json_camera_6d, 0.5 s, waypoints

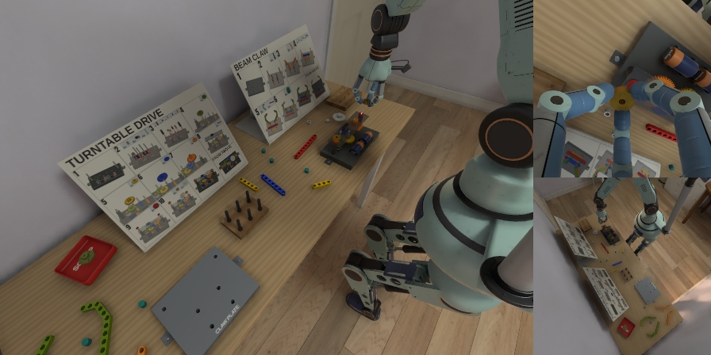R 349 -269 867, 6 64 76, -62 63 -47, 20, tips 0 -18 146, 16 9 147, -16 9 146. Base. Camera 1355, -6 -65 -76
{"arm": {"position": [0.349, -0.269, 0.867], "rotation": [0.783, 0.443, -0.438, -0.619, 0.625, -0.475], "gripper": 0.020, "thumb": [0.000, -0.018, 0.146], "index": [0.016, 0.009, 0.147], "middle": [-0.016, 0.009, 0.146]}, "base": [0.000, 0.000, 0.000]}

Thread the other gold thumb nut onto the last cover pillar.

{"arm": {"position": [0.331, -0.258, 0.860], "rotation": [0.932, 0.234, -0.277, -0.357, 0.725, -0.589], "gripper": 0.005, "thumb": [0.000, -0.007, 0.142], "index": [0.002, 0.000, 0.139], "middle": [-0.003, 0.002, 0.140]}, "base": [0.000, 0.000, 0.000]}
